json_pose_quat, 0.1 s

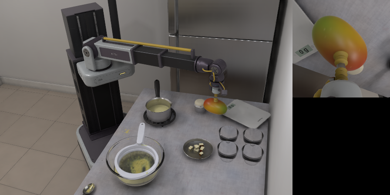R 772 388 125, 0 0 -100, 0 -100 0, 0. Camera 1809 -412 1031, -77 31 -56, 42 90 -8
{"arm": {"position": [0.772, 0.388, 0.125], "rotation": [0.002, 1.000, 0.000, -0.001], "gripper": 0.000}}

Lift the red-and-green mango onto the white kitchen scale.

{"arm": {"position": [0.792, 0.441, 0.126], "rotation": [0.000, 1.000, 0.000, 0.000]}}
